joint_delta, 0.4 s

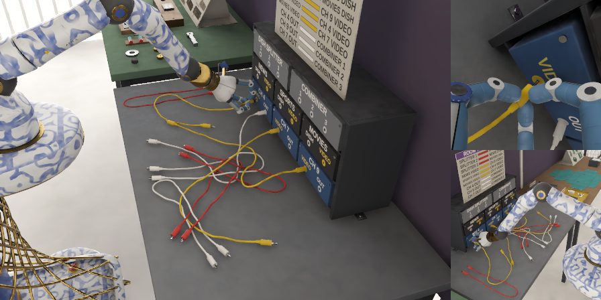R joints -6 62 12 86 40 -28 22, 765 128 863, 80 -2 -59, 28 -86 42, 11, tips 0 -14 132, 11 6 131, -12 7 132. Torso joints 572. Base. Camera 318 -1067 1628, 23 76 -60, 96 -29 -1

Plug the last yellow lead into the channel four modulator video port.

R519512520503446472528489t500506496i499499501m506493494 B500500500
